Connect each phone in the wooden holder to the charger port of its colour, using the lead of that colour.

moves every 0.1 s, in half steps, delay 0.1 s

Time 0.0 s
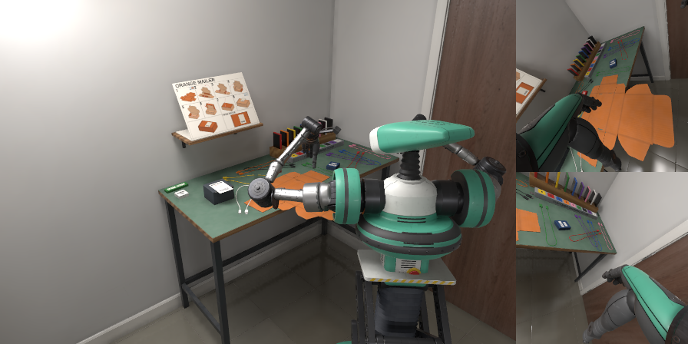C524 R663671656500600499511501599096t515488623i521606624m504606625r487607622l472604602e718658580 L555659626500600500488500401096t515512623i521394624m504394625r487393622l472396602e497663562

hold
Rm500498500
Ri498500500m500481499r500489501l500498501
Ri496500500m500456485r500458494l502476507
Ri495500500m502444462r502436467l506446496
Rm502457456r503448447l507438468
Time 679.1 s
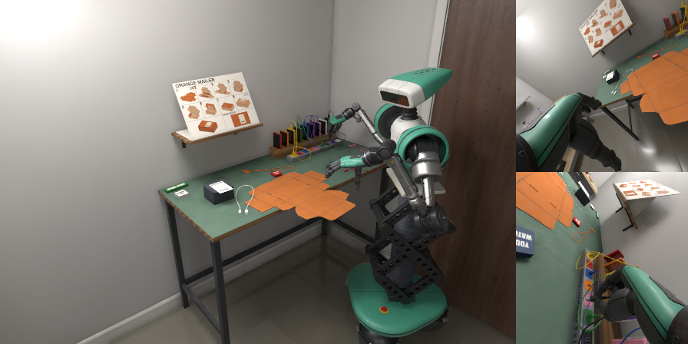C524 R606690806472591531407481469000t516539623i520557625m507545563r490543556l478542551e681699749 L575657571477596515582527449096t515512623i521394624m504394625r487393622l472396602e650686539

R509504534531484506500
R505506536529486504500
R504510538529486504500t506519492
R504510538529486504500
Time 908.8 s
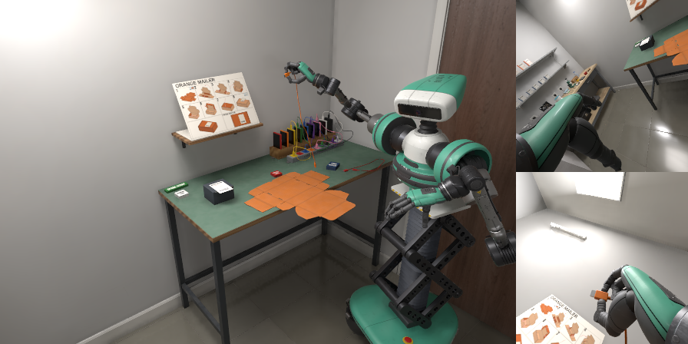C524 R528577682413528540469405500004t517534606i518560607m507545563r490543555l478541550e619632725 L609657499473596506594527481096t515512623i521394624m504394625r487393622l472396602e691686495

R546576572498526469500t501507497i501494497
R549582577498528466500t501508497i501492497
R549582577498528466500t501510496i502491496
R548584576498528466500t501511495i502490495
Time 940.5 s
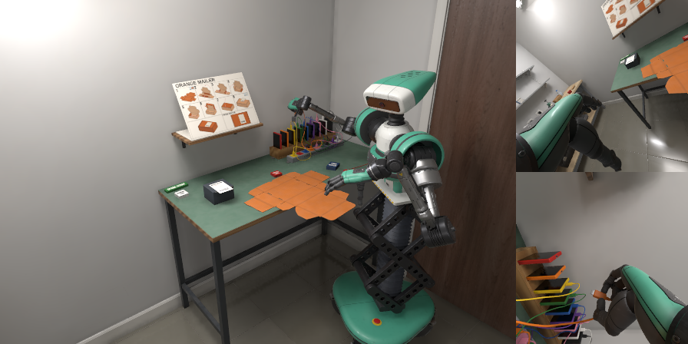C524 R549652789540560569426478563001t519535606i518559607m506545563r490543556l478542551e623657759 L569657540475596511589527464096t515512623i521394624m504394625r487393622l472396602e648686521

R482522514500518473500t501508496i502492495
R483522522499520474500t501510495i502490494e466332492
R479530532499522472500t501511495i502489494e439338464
R464540535500518473500t501512495e409384444
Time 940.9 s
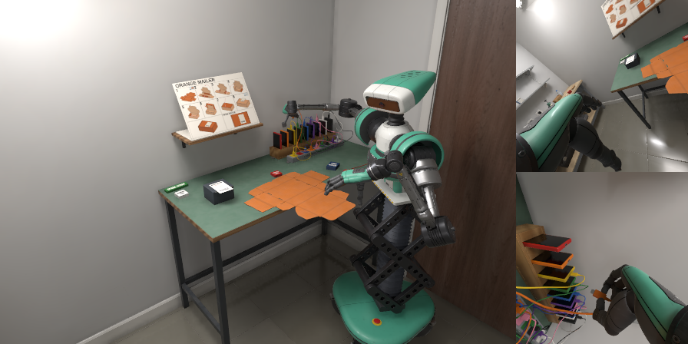C524 R547657793563549561434492574001t519535606i518558607m506545563r490543556l478542551e614625757 L569657540475596511589528464096t515512623i521394624m504394625r487393622l472396602e648686521

R455544556499512482500e412446447
R453548572499506492500i502489493
R461550576
R471550568
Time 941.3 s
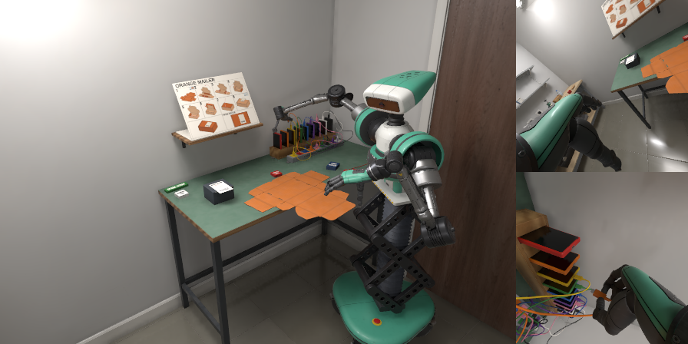C524 R539666805574540554441500581001t520536606i518559607m506545563r490543556l478542551e596620747 L569657540475596511589527464096t515512623i521394624m504394625r487393622l472396602e648686521

R483548552
R492544537
R498532523
R499520514t500510495
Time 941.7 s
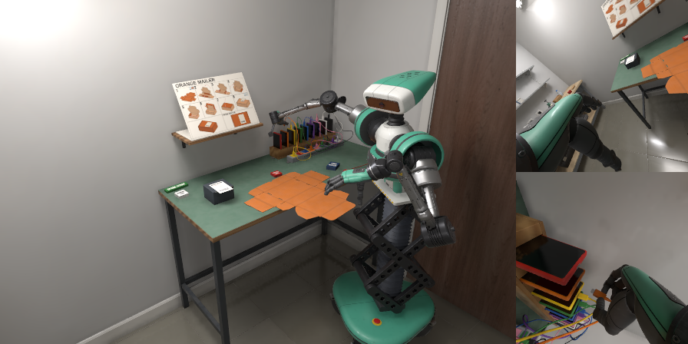C524 R535676815573541554441500580001t520536606i518559607m506545563r490543556l478542551e590626745 L569657540475596511589527464096t515512623i521394624m504394625r487393622l472396602e648686521

R500508507t500506497i502492495m500501499
Rt499504498i501494496
hold
Ri501495497
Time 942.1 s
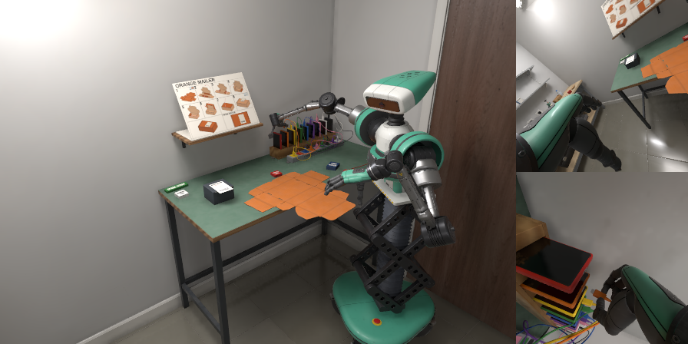C524 R535677816573541555440499580002t519535606i518558607m506545562r490543556l478542551e590626745 L569657540475596511589527464096t515512623i521394624m504394625r487393622l472396602e648686521

hold
R500500500498500499500
R501498498498502496500
R501502498496504495500
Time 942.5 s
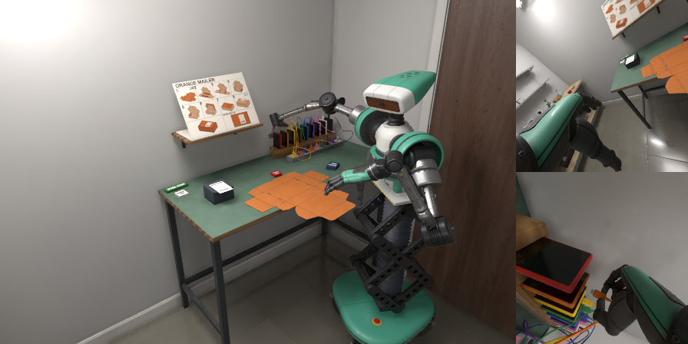C524 R535677816573541555440500580002t519535606i518559607m506546562r490543556l478542551e590627745 L569657540475596511589527464096t515512623i521394624m504394625r487393622l472396602e648686521

R501514498495504494500
R501522498495504494500t500504498
R500514500498502496500
hold
